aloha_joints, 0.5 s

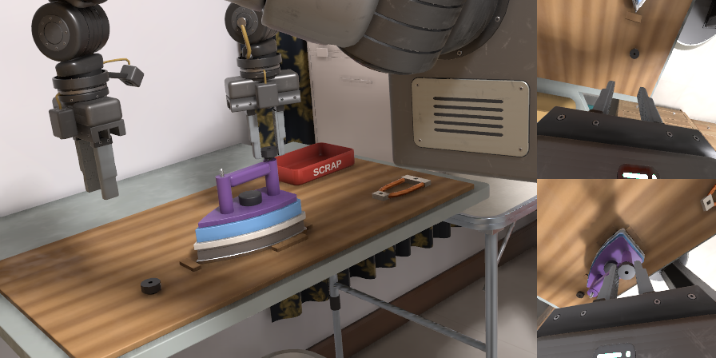R joints 120 -3 -129 104 -45 20 -125, 472 -26 933, 0 0 -100, -63 -77 0, 28. L joints 119 31 -127 106 -64 18 58, 524 268 962, 0 0 -100, -98 21 0, 40. Torso joints 701. Base. Camera -222 796 1237, 62 -72 -31, -78 -62 -10
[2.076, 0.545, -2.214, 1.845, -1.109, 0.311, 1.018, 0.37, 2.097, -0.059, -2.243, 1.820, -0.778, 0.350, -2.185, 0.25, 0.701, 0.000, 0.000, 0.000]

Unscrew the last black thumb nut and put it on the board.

[2.075, 0.545, -2.215, 1.844, -1.109, 0.310, 1.018, 0.37, 2.133, -0.078, -2.284, 1.824, -0.719, 0.374, -2.904, 0.00, 0.701, 0.000, 0.000, 0.000]
